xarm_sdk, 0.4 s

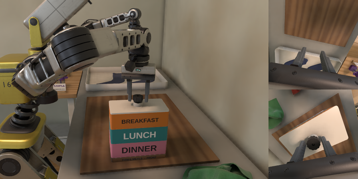R 391 -210 1011, 0 0 -100, -96 27 0, 47. L 460 348 1066, 0 -1 -100, -100 0 0, 42. Base. Camera 260 -951 1310, 15 93 -34, 99 -15 2
right.set_servo_cartesian([390.6, -209.9, 1011.0, -179.9, -0.1, -105.6])
right.set_gripper_position(364)
left.set_servo_cartesian([459.9, 348.2, 1066.0, -179.9, -0.3, -89.8])
left.set_gripper_position(327)
base.move(0.0, 0.0, 0.0)

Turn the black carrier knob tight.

right.set_servo_cartesian([390.2, -210.3, 1014.7, -179.9, -0.1, -86.7])
left.set_servo_cartesian([459.7, 347.8, 1066.0, -179.9, -0.3, -89.8])
